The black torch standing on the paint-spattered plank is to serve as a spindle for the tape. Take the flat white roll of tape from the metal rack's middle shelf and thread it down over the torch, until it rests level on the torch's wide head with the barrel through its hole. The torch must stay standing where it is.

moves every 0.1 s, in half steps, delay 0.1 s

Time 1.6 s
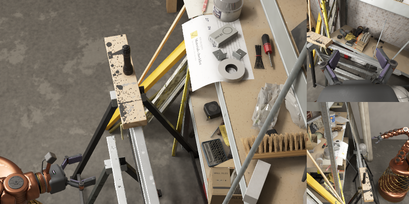C555 R447813406586527544550476417096e335781369

hold
R500496500
R500488500e500488500
R500476500e500476500
R500466500e500464500
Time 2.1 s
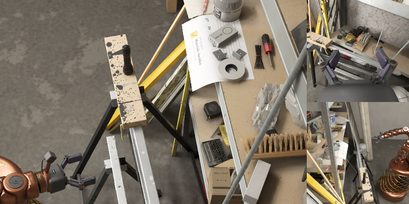C555 R447810406586527544550476417096e335778369

R500456500e499456502
R500446500e499450504
R500450500e498454503
R499458502e500458500
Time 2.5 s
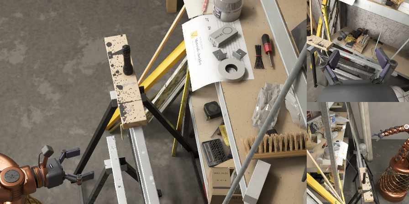C555 R447800405586527543550476417096e335768370

R500460500e501460498
R500458500e500458500
R500460500e501460498
R500460500e501460498
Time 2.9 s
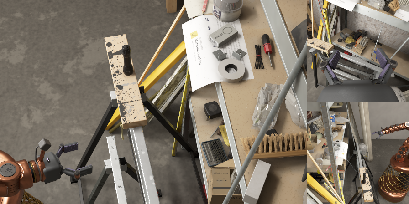C555 R447791406586527544550476417096e335760370

R500458500e500458500
R500456500e500456500
R500456500e501458498
R502460501e501460498
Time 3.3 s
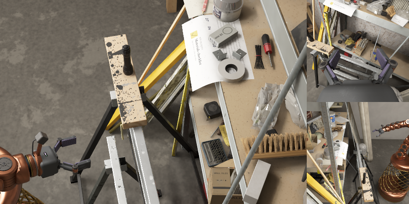C555 R447782405586527544550476417096e335750370

R502458501e500458500
R500458500e500458500
R498460499e498460499
R500460500e500460500
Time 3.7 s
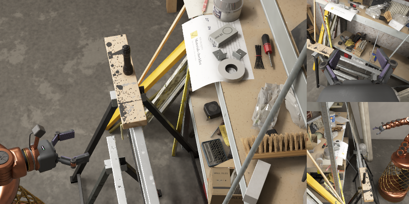C555 R447773406586527544550476417096e335742370

R500462500e501460498
R500468500e502466494
R500480500e500480493
hold
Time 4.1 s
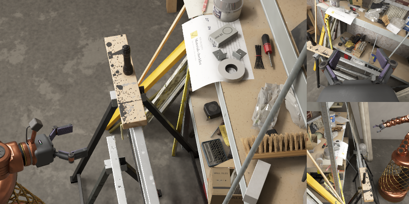C555 R447767406586527544550476417096e335736369

hold
R517498504503500502500
R533500512507500505500
R557504523511500505500
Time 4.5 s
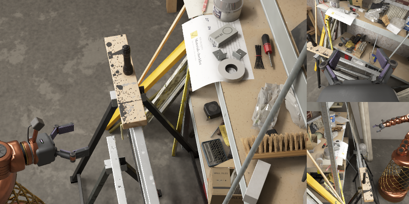C555 R449767406586527544550478416096e336735368

R573504532513500507500
R588506538511500508500
R595504543510502510500
R596504549509502509500
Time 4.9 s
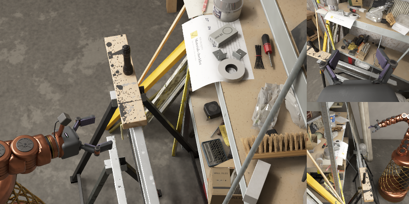C555 R467768414583529547552489415096e360732368

R597504550507502507500
R595504553504504505500
R594502555502504504500
R591500558502504504500
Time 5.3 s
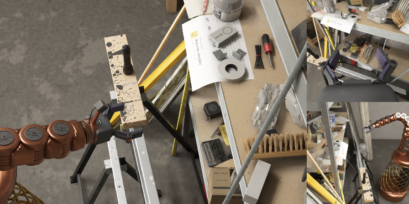C555 R485768424582533548552494415096e377730375

R590502557502506504500
R590502560502506501500
R589504561502506501500
R588502563503508500500
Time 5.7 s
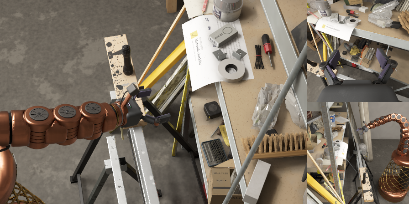C555 R504769436582535546550496414096e396728390

R584504565501508498500
R585500563503508495500
R586506566503510495500
R584504568505510493500
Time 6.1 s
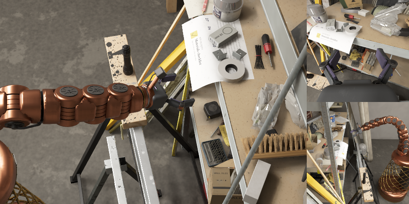C555 R525770452584534542545498411096e415732413

R582506568506510492500
R573508562507510490500
R564502555507510490500
R546504543506508492500
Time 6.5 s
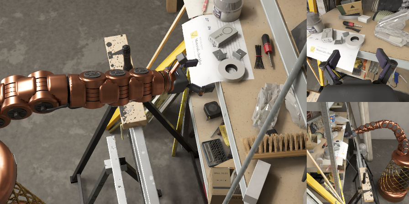C555 R538771465587530538540499409096e425738425

R532498528505506493500
R516500512
hold
hold
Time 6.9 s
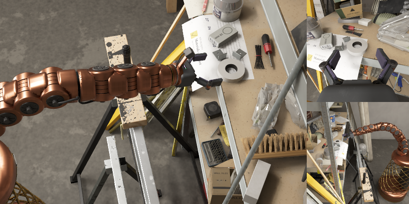C555 R544772470589527536537500407096e430744432

R500498500501500498500
hold
hold
hold
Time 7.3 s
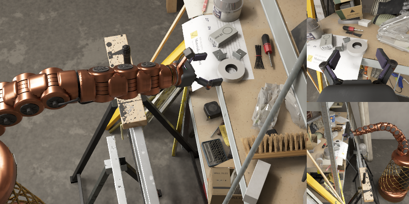C555 R544772470590526536537500407096e430744432

hold
R510508503
R523518509
R535528513
R542528517
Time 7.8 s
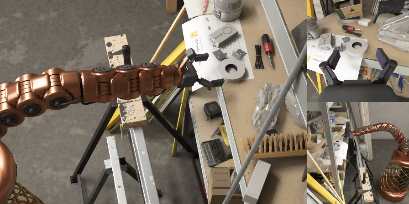C555 R547774471590526536537500407096e434748434

R545528520
R543522519
R538512515
R535512513
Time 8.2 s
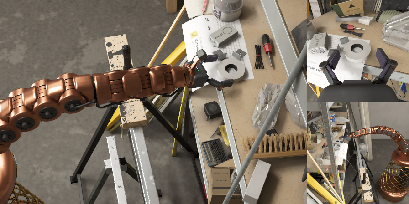C555 R555780475589527536537500407096e443758436

R530506514
R523508509
R514502505
hold
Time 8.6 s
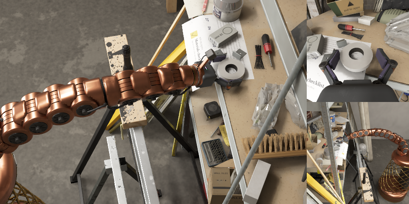C555 R561782477590526536537500407096e447764437

R501498498
R501498498500500500460
R501500498500500500460
R500500500500500500460
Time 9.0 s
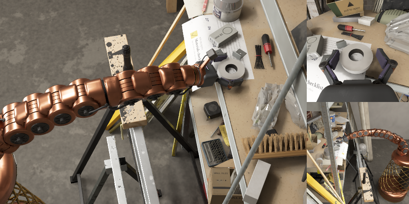C555 R562781477590526536537500407096e447764437

R498500499500502500460
R500500500500500500460
R500500500500500500490
R501500496500500500490
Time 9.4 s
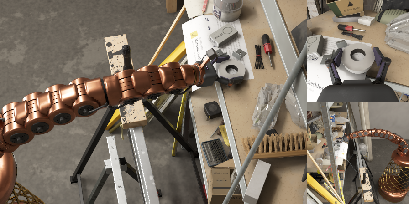C555 R562782477590526536537500407081e447764438

R500500500500500500490
hold
hold
hold
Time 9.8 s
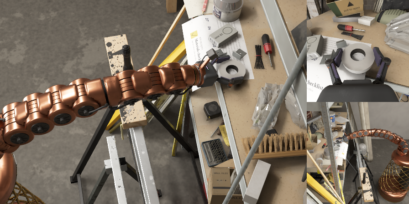C555 R562782477590526536537500407081e447764438

R490486500
R479470502
R455458515500496500500
R433460528500494500500
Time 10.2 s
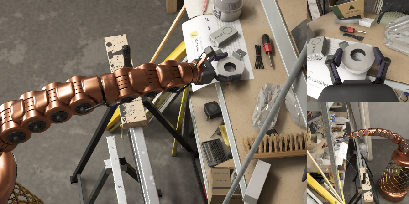C555 R559778477590526536537500407081e445761438

R418470542500492500500
R413484553500490500500
R420498553499492502500
R430502550499492502500
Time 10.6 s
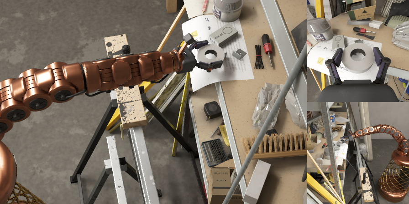C555 R542772487588524542543500410081e433748440

R439506545498492499500
R437510546500492500500
R436516552499492502500
R435516557499492502500
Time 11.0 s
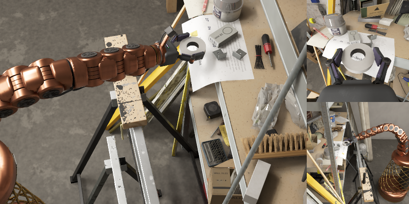C555 R529774496585525546548500412081e424744440

R427524564500490500500
R423532570500488500500
R425536574500488500500e477532501
R425542577499488502500e481534509
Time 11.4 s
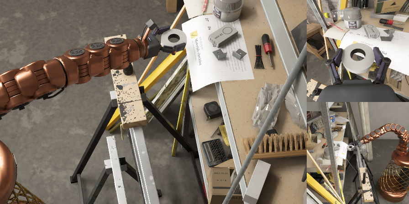C555 R514779510582524552554500416081e418746440

R431550576499488502500e487542518
R434548576499488502500e488544523
R440554573499490502500e488542531
R445564574500492500500e491534543
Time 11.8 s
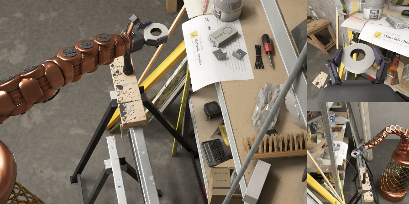C555 R498791528576526560562500421081e415757445

R451560576500492500500e492528553
R456554572500494500500e488526558
R456566572499496502500e487540562
R459564571502496501500e487534567
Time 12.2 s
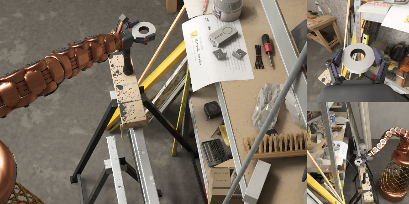C555 R487806544573526563565500424081e413764457

R458558566e485530566
R464556553
R472540539
R484522523
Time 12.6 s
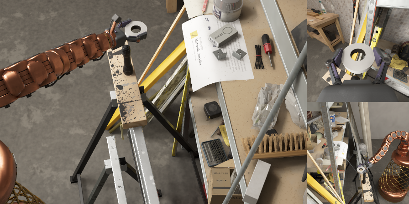C555 R480817556572526564566500425081e409770469

R493510510
hold
hold
hold
hold
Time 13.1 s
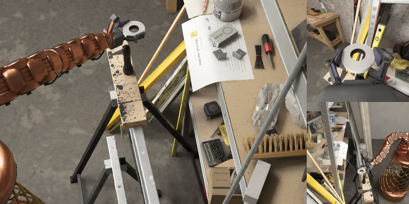C555 R479818557572526564566500425081e409771471

R491506489
R481512479
R472518470e508498471
R470520469e505496472
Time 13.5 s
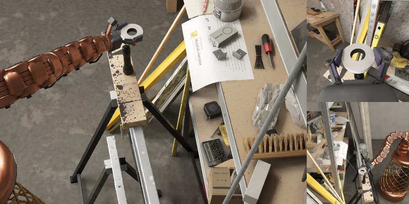C555 R476820554572526564566500425081e409772468

R471530472e505506476
R481532479e508518481
R488540489e505526493
R497536493e508528503
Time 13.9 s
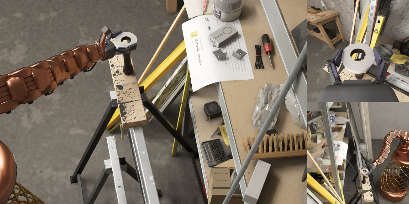C555 R471828549572526564566500425081e411775463

R502534497e507524507
R501536498e504520515
R500536500e503514520
R498542499e507520522
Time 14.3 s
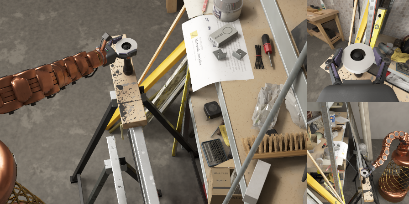C555 R471834549572526564566500425081e412778464

R498558499
R500564500
R500570500
R498570499
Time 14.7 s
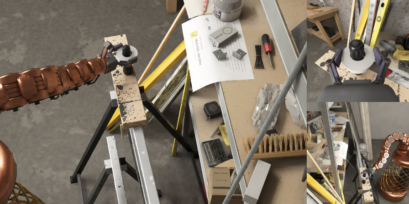C555 R471846549572526564566500425081e413785468

R498560499
R500546500
R500536500
R498524499
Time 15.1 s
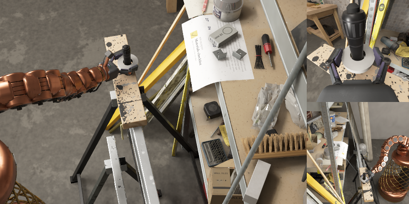C555 R471858549572526564566500425081e413795472

R498512499
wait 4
R500500500
hold
hold
hold
R500500500500500500515
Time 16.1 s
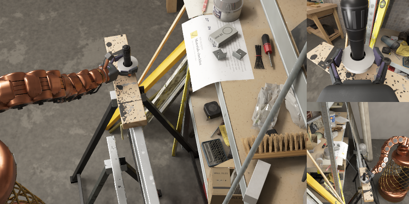C555 R471860549572526564566500425081e413797473

hold
hold
hold
hold
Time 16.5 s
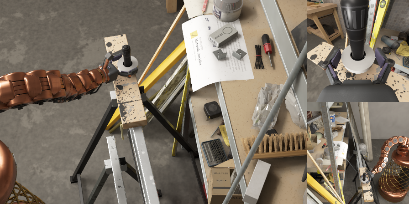C555 R471861549572526564566500425096e413797473

hold
R496494495
R488486486
R476476475
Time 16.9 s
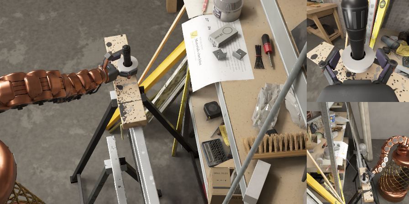C555 R470859548572526564566500425096e413796471

R463466466
R450464457
R449458454
R456462459
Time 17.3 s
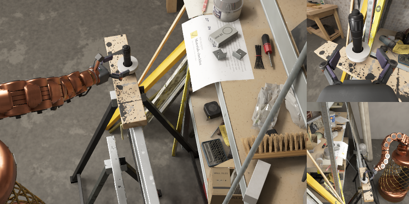C555 R462853540573526564566500425096e414792463

R466474468
R480484480
R490494493
hold
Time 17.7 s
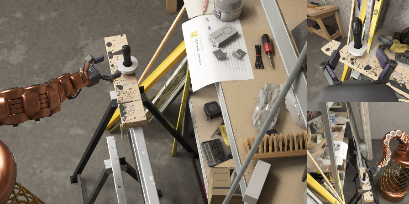C555 R455848535572526564566500425096e413788454

R500500500
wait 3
R500502500
R500506500
hold
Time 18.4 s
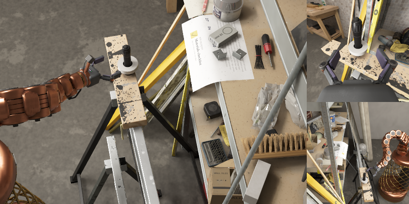C555 R455848535572526564566500425096e414788454

hold
hold
hold
hold
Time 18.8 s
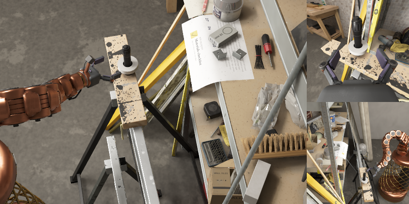C555 R455848535572526564566500425096e414788454

hold
hold
hold
hold
